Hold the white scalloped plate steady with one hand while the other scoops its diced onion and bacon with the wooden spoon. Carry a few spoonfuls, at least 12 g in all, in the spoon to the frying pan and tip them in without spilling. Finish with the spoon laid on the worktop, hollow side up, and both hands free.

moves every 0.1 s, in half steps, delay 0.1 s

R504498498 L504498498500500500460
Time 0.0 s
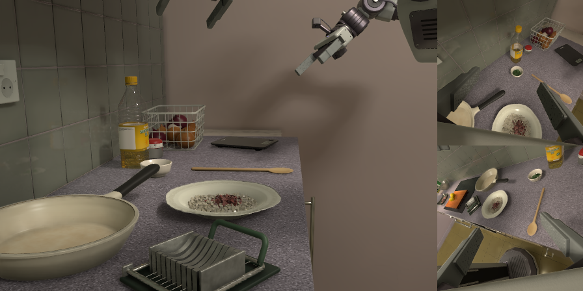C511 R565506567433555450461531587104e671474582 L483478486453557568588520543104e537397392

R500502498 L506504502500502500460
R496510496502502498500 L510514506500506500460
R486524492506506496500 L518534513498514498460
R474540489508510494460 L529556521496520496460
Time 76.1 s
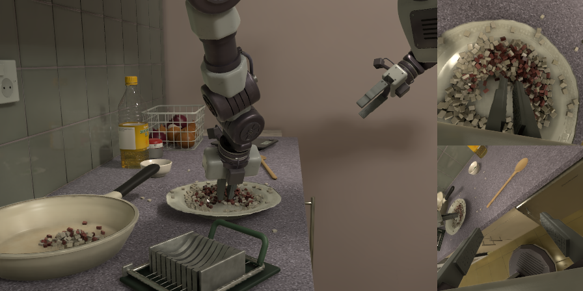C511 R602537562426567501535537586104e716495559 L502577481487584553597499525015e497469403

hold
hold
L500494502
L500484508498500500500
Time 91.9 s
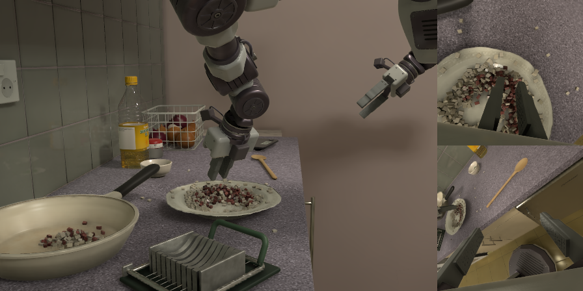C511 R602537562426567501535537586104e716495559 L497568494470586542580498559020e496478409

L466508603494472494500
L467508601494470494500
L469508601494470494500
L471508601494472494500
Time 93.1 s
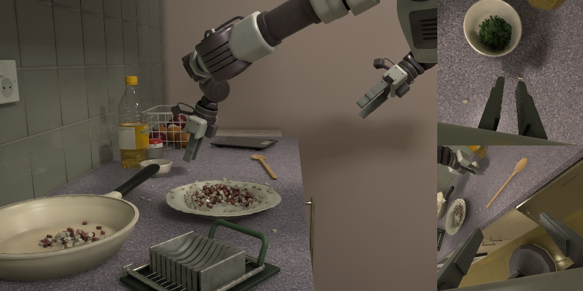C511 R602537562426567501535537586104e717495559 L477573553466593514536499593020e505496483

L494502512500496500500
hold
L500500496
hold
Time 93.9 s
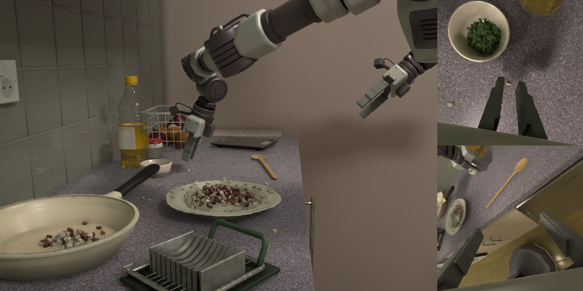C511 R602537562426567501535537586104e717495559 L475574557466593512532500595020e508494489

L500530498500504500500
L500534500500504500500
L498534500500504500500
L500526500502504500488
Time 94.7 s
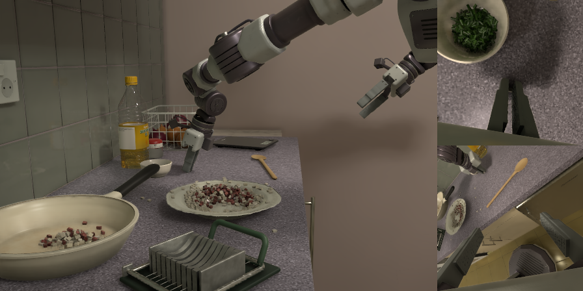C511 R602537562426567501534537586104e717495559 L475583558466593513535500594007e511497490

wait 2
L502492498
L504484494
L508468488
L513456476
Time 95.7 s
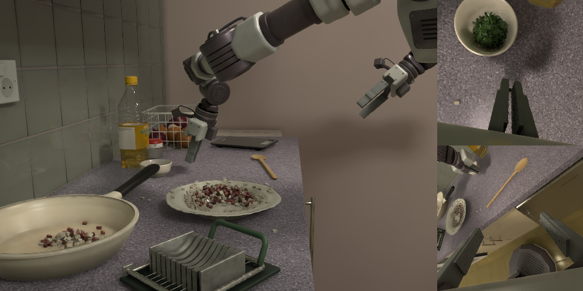C511 R602537562426567501534537586104e717495559 L478574553466593513535499594007e506497483

hold
hold
hold
hold
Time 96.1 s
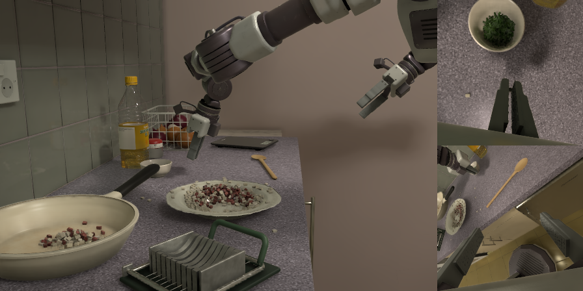C511 R602537562426567501535537586104e717495559 L479572550466593513535500594007e504496481

hold
hold
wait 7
L504496486500504502500
L509496474502508502500
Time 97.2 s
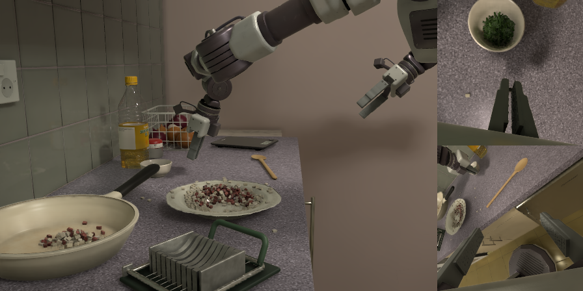C511 R602537562426567501535537586104e717495559 L479572550467593513535500594007e504496481

L514494447502516504500
L522492427504524504500e463494413
L529490405506530506500e452476386
L534490393506534506500e456470371
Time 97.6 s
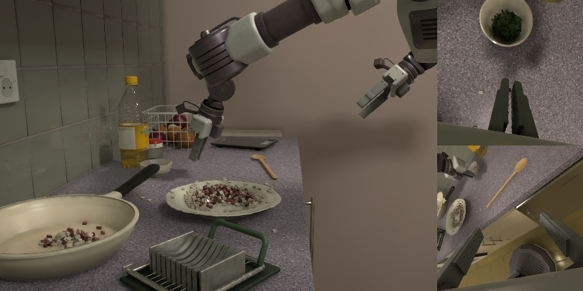C511 R602537562426567501534537586104e717495559 L482571542465592518544499590007e500497469

L538492385506536506500e467474359
L538492385506536506500e481474355
L538490387506536506500e491466352
L538490387506538506500e499448352
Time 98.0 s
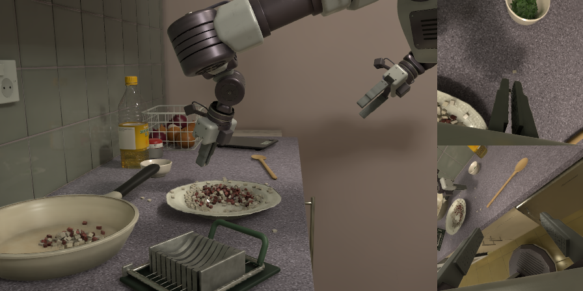C511 R602537562426567501534537586104e717495559 L488569520467589530564498577007e493492442

L538490389506538506500
L538492389508536506500
L535502399508534506500
L529516411506530506500
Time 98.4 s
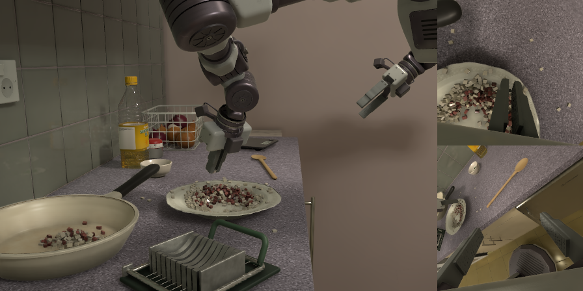C511 R602537562426567501534537586104e717495559 L496568498472587541581499559007e494479414

L522532431506524506500
L516542449504518504500
L511538466504512504500
L507528478502508502513
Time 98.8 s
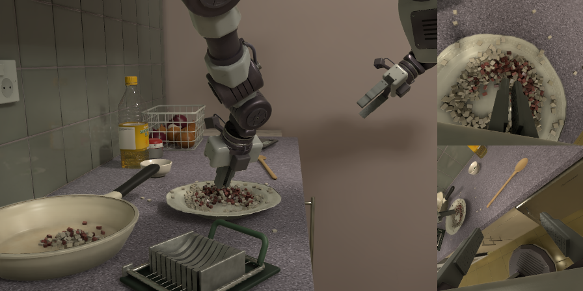C511 R602537562426567501535537586104e717495559 L500573484477584548590500544007e496470404

L506514486
L504504496
hold
hold
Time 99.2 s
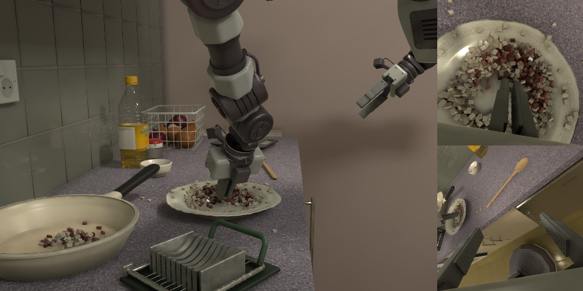C511 R602537562426567501535537586104e716495559 L501577481478584550591500541007e497471404

hold
hold
L502498498
hold
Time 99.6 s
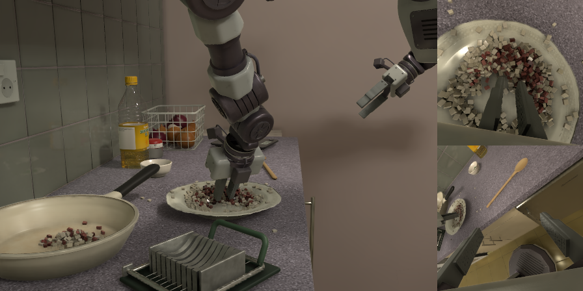C511 R602537562426567501535537586104e716495559 L501577481478584550591500541020e497471404

L500490504500502500500
L498482512498504500500
L493464528496510500500
L489454542492516500500
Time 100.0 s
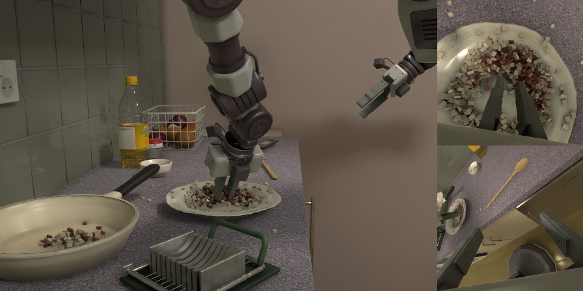C511 R602537562426567501535537586104e717495559 L501576482478584550592500540020e497470404

L482454561488522498500
L477464577484528499500
L473478585482532499500
L473492587480534499500
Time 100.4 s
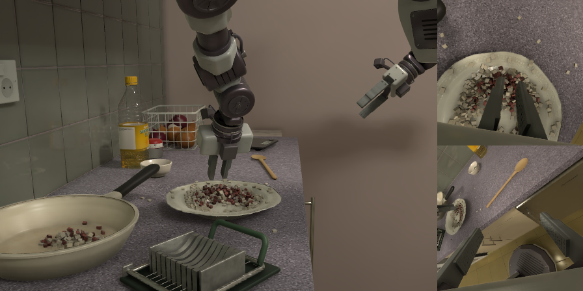C511 R602537562426567501535537586104e717495559 L497568493486587546596502526020e495471408

L473500587480534499500
L473502587480534499500e486554619
L473506587482534499500e490540628
L473510585482534499500
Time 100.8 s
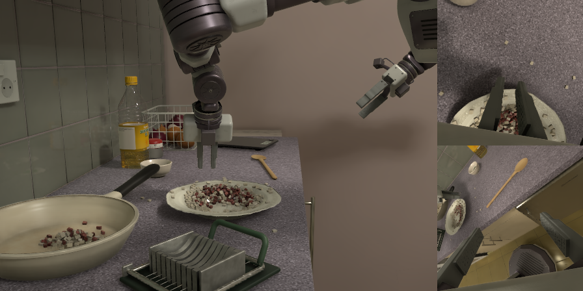C511 R602537562426567501535537586104e716495559 L491567511496593537600503503020e492483426

L478522573484530499500
L482530561486524500500
L487528540490516500500
L491520522494508502500
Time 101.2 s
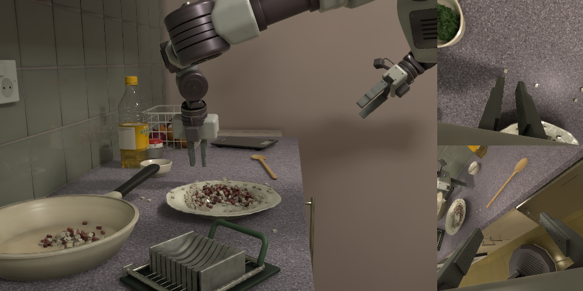C511 R602537562426567501535537586104e717495559 L487571527505596527598500482020e492489450

L496508506498504502500
hold
hold
hold
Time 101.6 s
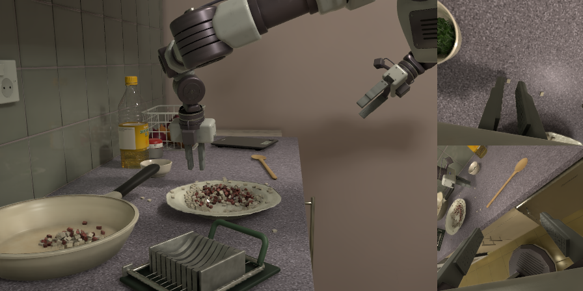C511 R602537562426567501535537586104e717495559 L485574530505597524597500477020e493489456

hold
L502500500
L502500500
L502500502
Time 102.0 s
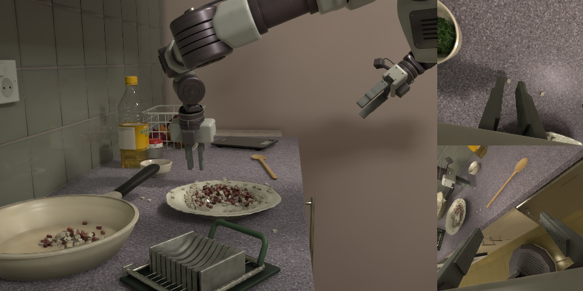C511 R602537562426567501535537586104e717495559 L485574530505597524597500478020e493490456

hold
hold
hold
L502508498
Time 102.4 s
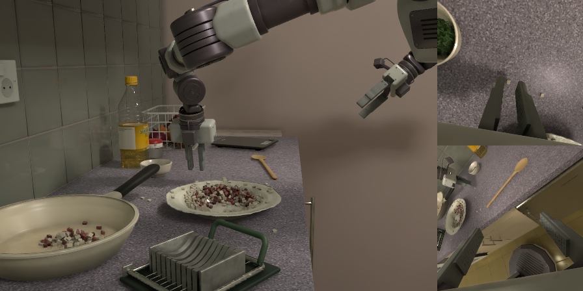C511 R602537562426567501535537586104e717495559 L485574530505597524597500478020e493490457

L502518498500502500500
L504530498500504500500
L504534500500504500500
L504532500500504500500
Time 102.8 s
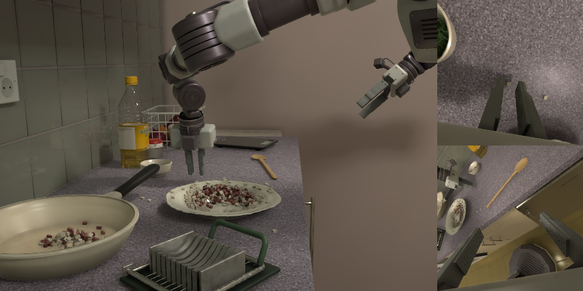C511 R602537562426567501535537586104e717495559 L485579530506597523597500476020e494491457

L502526500500502500488
L502516498
L502508498
hold
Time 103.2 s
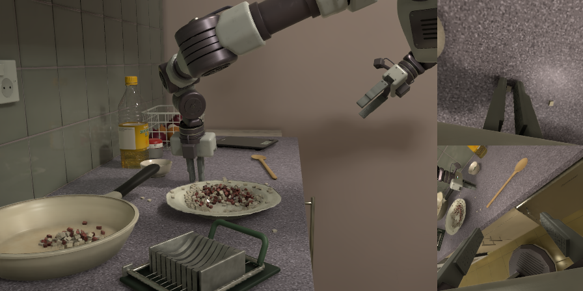C511 R602537562426567501535537586104e717495559 L486583531506597523597500475009e495493459

hold
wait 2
L502492498
L502484494
L503466484
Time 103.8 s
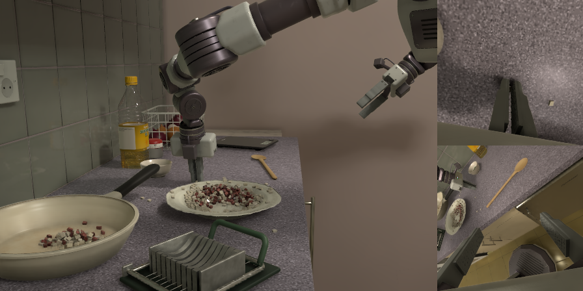C511 R602537562426567501535537586104e717495559 L486583531506597523597500475006e495494459

L505456474
L507452462
L510462456
L509472462
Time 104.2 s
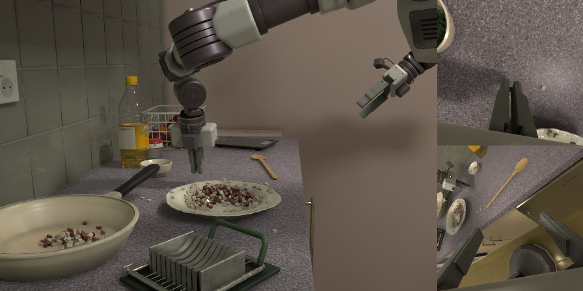C511 R602537562426567501534537586104e717495559 L486575525506597523597500475006e493490453

L505482476
L504490490
L502496496
hold
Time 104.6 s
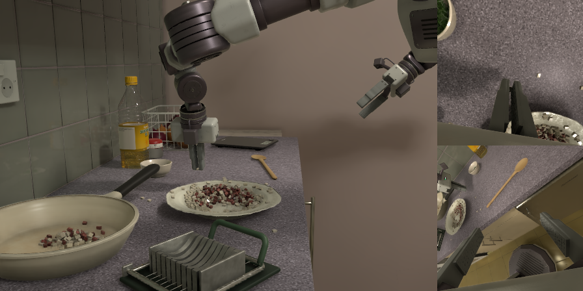C511 R602537562426567501535537586104e717495559 L487572521506597523597500475006e492488447

hold
hold
hold
hold
L502498498
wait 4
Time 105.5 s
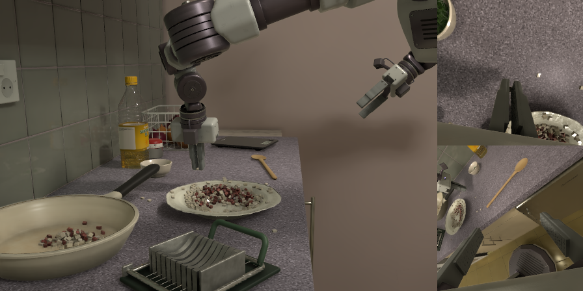C511 R602537562426567501535537586104e717495559 L487572521506597523597500475006e492488447

hold
hold
L506496490502500500500
L511494478504498500500
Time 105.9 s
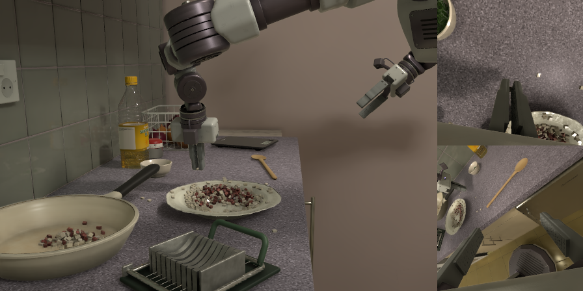C511 R602537562426567501535537586104e717495559 L487572521506597523597500475006e492488447

L518490455508494500500
L526488437510490500500
L533486419514486498500
L541484407516484497500
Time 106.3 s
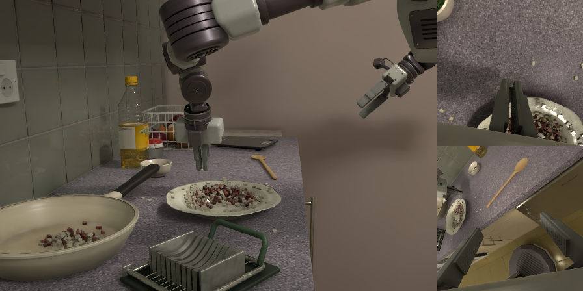C511 R602537562426567501534537586104e717495559 L491571512505596529598501480006e491486436

L543484400518482497500
L543488402518484497500
L539502413516486495500
L532520427514488498500
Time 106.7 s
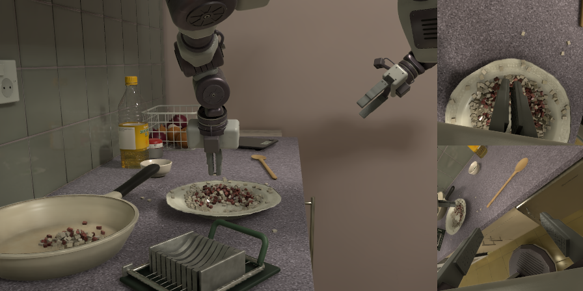C511 R602537562426567501534537586104e717495559 L499568493502592540600501491006e494474412

L524536445512490498500
L519542459508492498500
L513534472506496500500
L509524480504496500514
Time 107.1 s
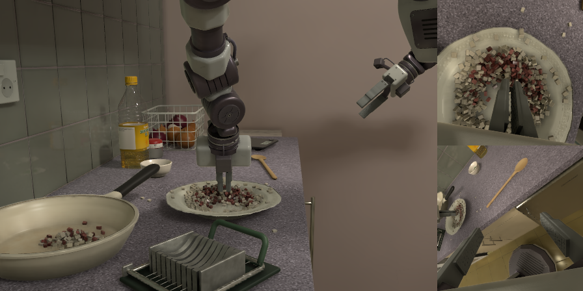C511 R602537562426567501535537586104e717495559 L503575483501589546600500498006e496467405

L504512488
hold
hold
hold
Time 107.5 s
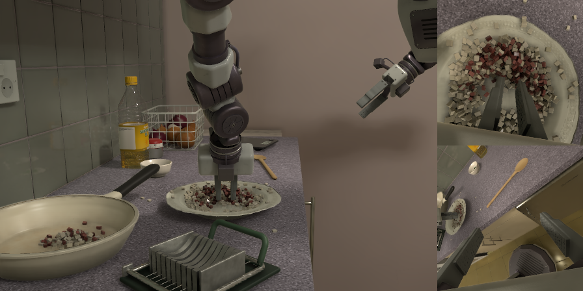C511 R602537562426567501535537586104e716495559 L504577481500588547600500499020e496468404

L502490506
L502482512498502500500
L501466526496504500500
L501454540494504500500
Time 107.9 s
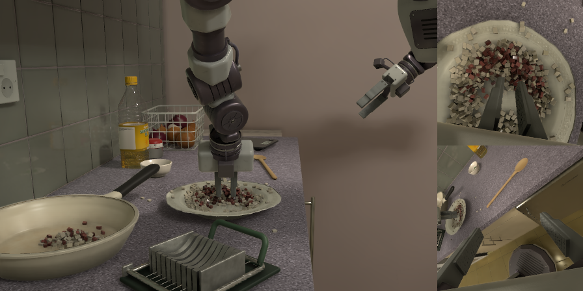C511 R602537562426567501535537586104e717495559 L504575482501589546600500498020e496467404

L502454562492504500500
L501462580488506502500
L499476596486508502500
L497490600484508503500
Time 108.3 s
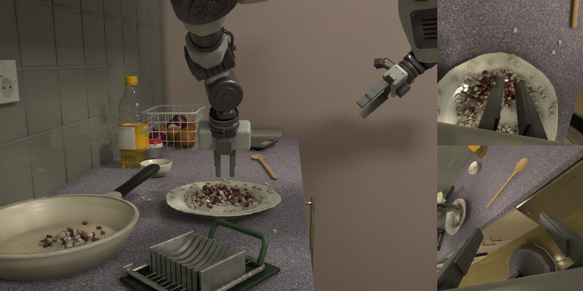C511 R602537562426567501535537586104e717495559 L504567495502591541600500495020e494472409

L500504602484508501500
L499512598486508500500e492560630
L501522582488508500500
L500528562490506502500
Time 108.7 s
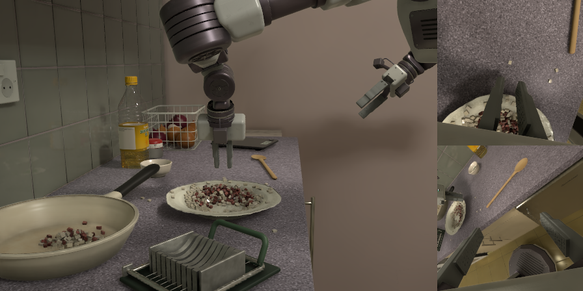C511 R602537562426567501535537586104e716495559 L503569515504595532599500489020e492487431

L501528538
L501520522496502502500
L500510508
hold
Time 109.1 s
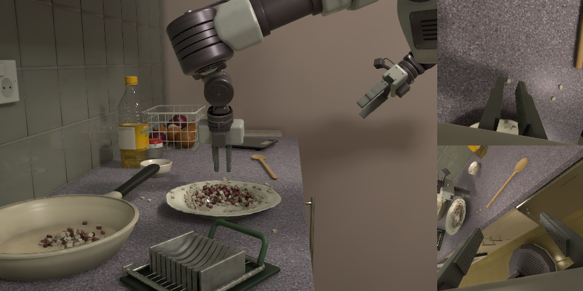C511 R602537562426567501535537586104e717495559 L503574523504596527599500487020e493492445

hold
hold
L502508498500498500500
L502518500
L504530500500496500500
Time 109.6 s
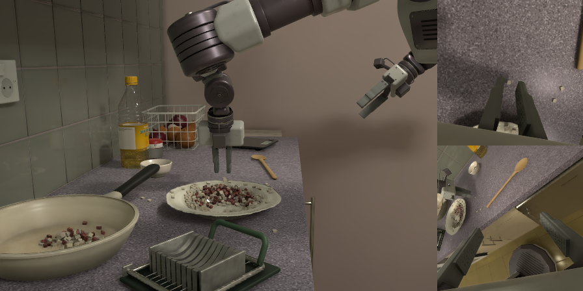C511 R602537562426567501535537586104e717495559 L503575523504596527599500487020e493492446

L502534502
L504534502500496500500
L502528500500496500488
L502516500
